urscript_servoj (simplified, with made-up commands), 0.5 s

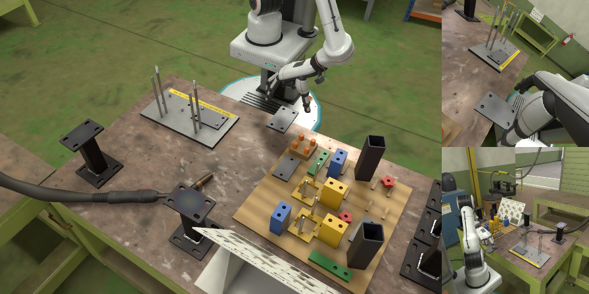R joints -57 23 112 -51 91 129, 368 284 74, 4 0 -100, 7 -100 0, 135, tips 21 -12 176, 34 145 178, 9 145 178, -14 57 94, -30 55 84. Torso joints 341. Base. Camera 1315 675 981, -52 -40 -76, -56 82 -5
servoj([-0.9989, 0.4047, 1.9516, -0.8818, 1.5897, 2.2534])
rq_move(2)
set_thumb([0.021, -0.012, 0.176])
set_index([0.034, 0.145, 0.178])
set_middle([0.009, 0.145, 0.178])
set_ring([-0.014, 0.057, 0.094])
set_little([-0.030, 0.055, 0.084])
set_torso([0.341])
set_base([0.000, 0.000, 0.0000])

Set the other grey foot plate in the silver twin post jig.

servoj([-0.9901, 0.4515, 1.9442, -0.8488, 1.5599, 2.3128])
rq_move(1)
set_thumb([0.021, -0.012, 0.177])
set_index([0.033, 0.145, 0.178])
set_ring([-0.014, 0.058, 0.093])
set_base([0.000, 0.000, -0.0001])
